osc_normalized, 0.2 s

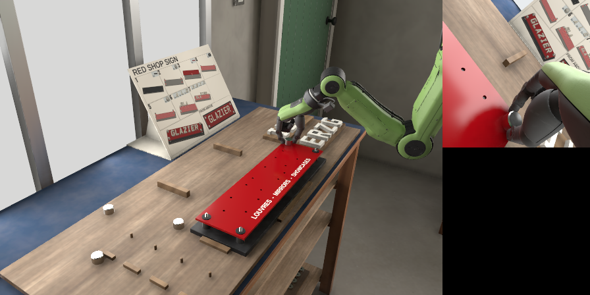R 476 -207 67, 0 -13 -99, 100 0 0, 8, tips 10 30 125, 20 62 125, 6 45 74, -10 40 66. Base. Camera 408 878 579, 22 -86 -45, -97 -25 1

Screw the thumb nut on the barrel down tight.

[0.000, 0.000, 0.000, 0.000, 0.000, 0.000, 1.00, 0.009, -0.001, -0.002, 0.000, 0.000, 0.000, 0.000, 0.000, 0.000, 0.000, 0.000, 0.000, 0.000, 0.000, 0.000]
